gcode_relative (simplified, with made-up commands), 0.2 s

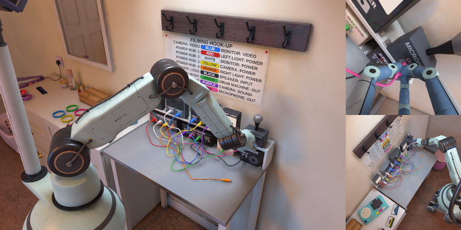R 653 -304 150, 84 2 -54, 29 -87 41, 1, tips 0 -11 146, 2 1 141, -9 8 146. Base. Camera -289 -666 863, 65 56 -51, 64 -77 -4

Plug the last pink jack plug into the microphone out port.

G91 G1 X-1.6 Y0.3 Z-0.1 A0.0 B0.0 C0.0 S0.0
M100 (thumb) 0.0 -12.6 7.0
M100 (index) 9.1 4.5 6.9
M100 (middle) -15.0 11.1 11.1
